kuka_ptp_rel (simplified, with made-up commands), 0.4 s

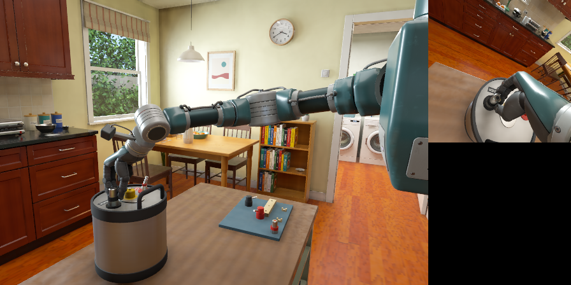R joints 78 15 -89 72 45 -67 79, 686 47 1038, 3 14 -99, 98 -17 0, 5, tips 10 30 123, 22 55 125, 5 44 119, -11 42 56, -22 42 51. Torso joints 827. Base. Camera 147 522 1310, 46 -87 -19, -88 -47 2

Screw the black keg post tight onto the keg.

PTP_REL {A1 -0.18, A2 -1.17, A3 0.26, A4 -0.82, A5 -1.24, A6 -2.86, A7 4.18}
GRIP(0.0)
SET_thumb({thumb_x -0.3, thumb_y -0.8, thumb_z 1.1})
SET_middle({middle_x 0.0, middle_y -1.4, middle_z -0.2})
SET_base({forward -0.1, left 0.0, turn_left 0.05})
